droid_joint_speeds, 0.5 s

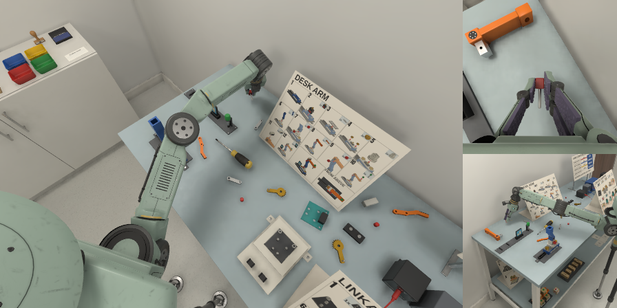R joints -6 111 117 42 79 76 -62, 986 -110 65, 38 20 -90, 47 -88 0, 15. Torso joints 592. Base. Camera 248 -274 795, 47 18 -86, 28 -96 -5

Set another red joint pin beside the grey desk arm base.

[-0.60, 0.11, -0.46, 0.39, 0.19, 0.18, 0.03, 1.00, -0.001, 0.000, 0.000, 0.000]
